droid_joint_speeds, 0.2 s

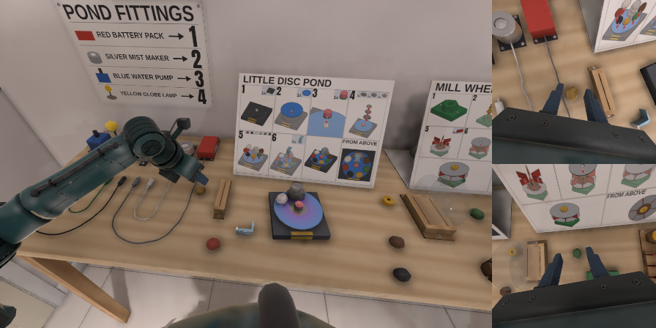R joints 49 82 -45 83 -90 65 -11, 501 -550 120, 49 7 -87, 15 -99 1, 45. L joints 45 46 -45 112 55 -82 -159, 505 191 62, 42 -22 -88, -47 -88 0, 40. Torso joints 332. Base. Camera 113 10 467, 75 9 -66, 12 -99 0

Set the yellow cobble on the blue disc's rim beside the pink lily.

[0.01, 0.00, 0.00, 0.00, 0.00, 0.01, 0.00, 0.59, -0.08, -0.03, 0.01, 0.00, -0.11, 0.01, 0.08, 0.64, -0.003, 0.000, 0.000, 0.00]
